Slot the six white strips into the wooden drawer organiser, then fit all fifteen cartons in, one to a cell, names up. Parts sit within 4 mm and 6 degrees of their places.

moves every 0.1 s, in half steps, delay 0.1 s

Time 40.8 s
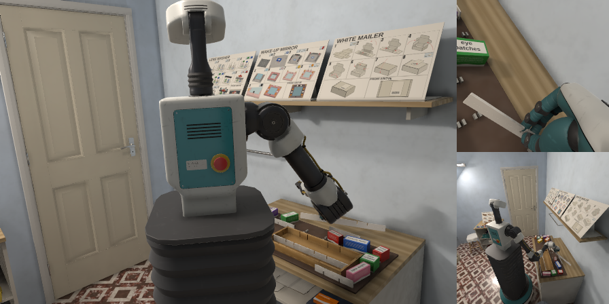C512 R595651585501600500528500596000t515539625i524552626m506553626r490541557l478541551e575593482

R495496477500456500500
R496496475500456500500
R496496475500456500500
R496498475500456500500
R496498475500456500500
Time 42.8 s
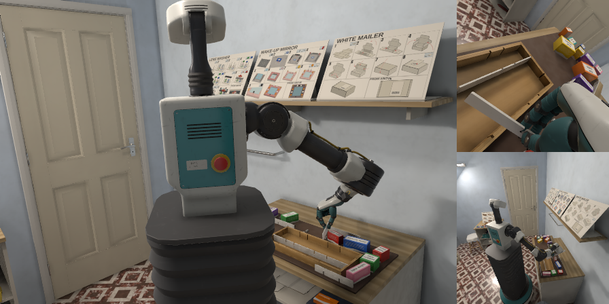C512 R592651561501600503408500539000t515539625i524552626m506553626r490543556l478542551e593574482

R496496473500456500500
R496496471500456500500
R496496471500456498500
R496496471500456498500
R498496471500454500500
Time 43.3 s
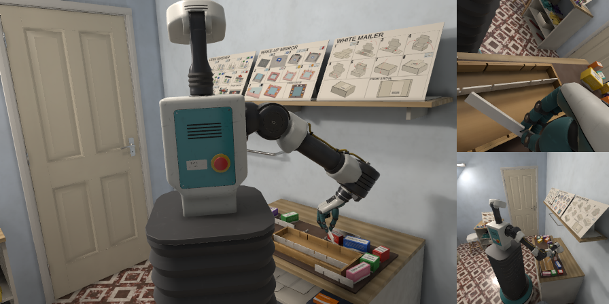C512 R592651554500600503400500501000t515539625i524552626m506553625r490543556l478542551e591576485

R497496469498454500500
R496498471498456500500
R496496471500456500500
R496498471500456500500
R497498469500456500500
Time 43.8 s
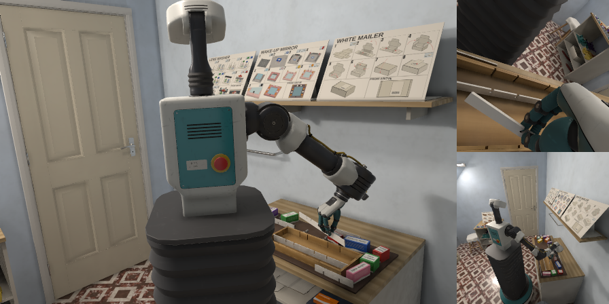C512 R591651547499600503407500464000t515539625i524552626m506553625r490543556l478542551e589579486

R496500471500458500500
R498502473500458500500
R498512475500462500500
R497526481500470500500
R498526488498482500500
